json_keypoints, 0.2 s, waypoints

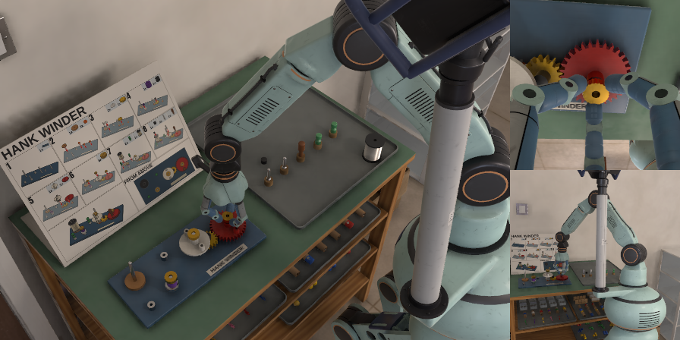R 331 338 65, 0 0 -100, -43 -90 0, 22, tips 0 -18 147, 17 10 146, -17 9 146. Base. Camera -310 821 1162, 49 -43 -76, -66 -75 0
{"arm": {"points": [331.5, 338.1, 185.1, 340.3, 357.0, 65.1, 322.3, 319.3, 65.1], "thumb": [0.0, -17.7, 147.1], "index": [16.9, 10.0, 146.4], "middle": [-17.3, 8.7, 146.0]}, "base": [0.0, 0.0, 0.000]}

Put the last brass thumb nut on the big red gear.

{"arm": {"points": [331.7, 338.4, 184.2, 333.6, 361.4, 64.0, 328.4, 313.6, 64.4], "thumb": [0.0, -21.7, 147.0], "index": [20.3, 12.0, 146.4], "middle": [-20.8, 10.7, 146.0]}, "base": [-0.8, 0.2, 0.000]}
